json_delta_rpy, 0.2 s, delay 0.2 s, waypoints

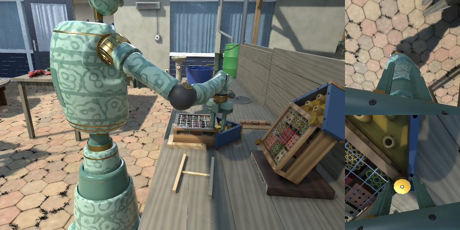R 458 -378 108, -1 -1 -100, 41 -91 0, 38. L 343 330 161, 0 -1 -100, 54 -84 1, 29. Base. Camera -208 -1124 514, 47 82 -34, 87 -49 1

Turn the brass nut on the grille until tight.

{"right": {"position": {"x": -0.4, "y": -0.2, "z": 0.4}, "rotation": {"roll": 0.1, "pitch": 0.1, "yaw": 4.3}}, "left": {"position": {"x": 0.3, "y": 0.2, "z": -0.4}}, "base": {"forward": 0.1, "left": 0.1, "turn_left": 0.0}}
